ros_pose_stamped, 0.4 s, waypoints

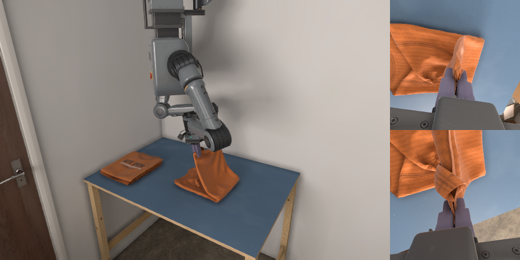R 123 -125 238, 15 -18 -97, 63 -74 23, 7. L 273 4 238, 15 -18 -97, 63 -74 24, 8. Base. Camera -178 -1384 892, 21 91 -37, 97 -23 -1
right_pose: {position: {x: 0.1233, y: -0.1249, z: 0.2380}, orientation: {x: 0.931, y: 0.345, z: 0.042, w: 0.110}}
right_gripper: {position: 0.0073}
left_pose: {position: {x: 0.2732, y: 0.0036, z: 0.2379}, orientation: {x: 0.931, y: 0.345, z: 0.041, w: 0.112}}
left_gripper: {position: 0.0076}
base: {forward: 0.0000, left: 0.0000, turn_left: 0.000}

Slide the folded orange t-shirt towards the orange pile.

right_pose: {position: {x: 0.1182, y: -0.1183, z: 0.2377}, orientation: {x: 0.929, y: 0.343, z: 0.048, w: 0.130}}
right_gripper: {position: 0.0057}
left_pose: {position: {x: 0.2681, y: 0.0088, z: 0.2380}, orientation: {x: 0.929, y: 0.342, z: 0.046, w: 0.131}}
left_gripper: {position: 0.0056}
base: {forward: 0.0001, left: -0.0001, turn_left: 0.000}
